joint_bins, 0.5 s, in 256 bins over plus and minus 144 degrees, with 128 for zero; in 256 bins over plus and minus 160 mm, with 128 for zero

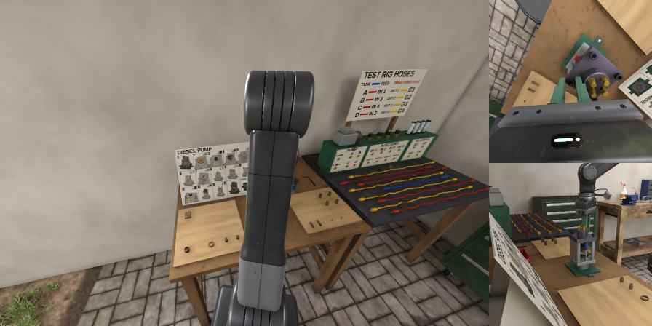R joints 2 26 98 0 56 -155, 473 -80 160, 0 0 -100, 46 89 0, 19. Torso joints 458. Base. Camera -80 11 700, 83 11 -55, 13 -99 0

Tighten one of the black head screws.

128 128 128 128 128 128 1 128 128 128 128
